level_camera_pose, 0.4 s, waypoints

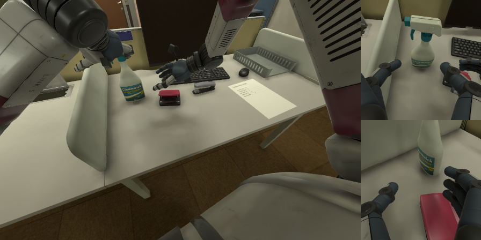R -92 290 475, -86 50 10, 12 2 99, 79, tips 0 -50 145, 23 47 146, 0 47 147, -23 47 147. L -219 162 408, -27 58 77, 94 0 33, 68, tips 0 43 145, 23 -103 129, 0 -42 146, -23 -103 129. Camera 428, 0 76 65, 100 0 0
R477572369414550510512502599079t500500500i500500500m500500500r500500500 L445541352473558577594500533068t500500500i500500500m500500500r500500500

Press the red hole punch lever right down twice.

R489572359425562523529500596079 L445541352473558577594500533067
